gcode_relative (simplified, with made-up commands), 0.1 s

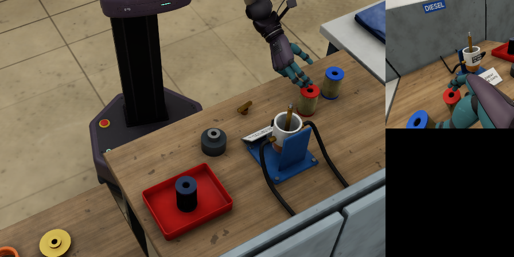R 451 455 123, 33 70 -63, 91 -42 0, 78, tips 15 0 124, 24 94 126, 7 94 125, -10 40 66, -21 39 59. Camera 1494 -103 1238, -63 12 -77, 22 98 -2

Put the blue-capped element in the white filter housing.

G91 G1 X-3.9 Y7.5 Z-0.7 A0.0 B0.1 C0.8 S78.3
